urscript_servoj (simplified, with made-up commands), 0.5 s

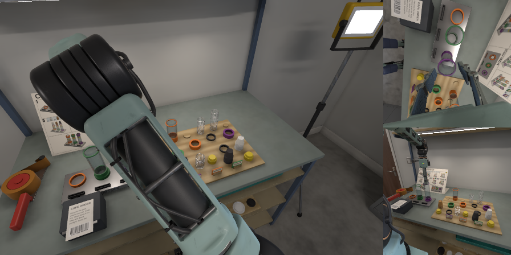R joints -39 39 -32 74 21 72 66, 577 192 223, 0 0 -100, 87 49 0, 66. Torso joints 395. Base. Camera -1 105 691, 71 -27 -65, -36 -93 0
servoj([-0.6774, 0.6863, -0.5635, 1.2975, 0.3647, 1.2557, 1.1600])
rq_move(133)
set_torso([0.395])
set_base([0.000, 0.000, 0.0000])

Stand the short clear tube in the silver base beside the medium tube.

servoj([-0.6329, 0.6131, -0.5930, 1.3772, 0.2903, 1.1539, 0.8833])
rq_move(138)
set_base([0.000, 0.000, 0.0001])
